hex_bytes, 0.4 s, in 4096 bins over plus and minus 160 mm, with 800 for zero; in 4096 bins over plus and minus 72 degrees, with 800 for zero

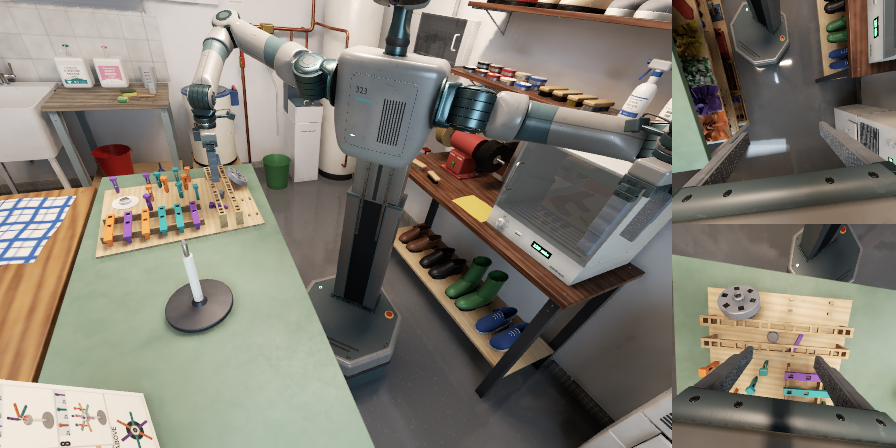R -395 565 1005, 0 100 0, 39 0 -92, 112. L 564 329 450, 0 100 0, 93 0 37, 128. Base. Camera 1595, 6 60 79, 100 -10 0

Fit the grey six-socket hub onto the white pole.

80080D7F88008008002067F88078058008008000008A29C16E8
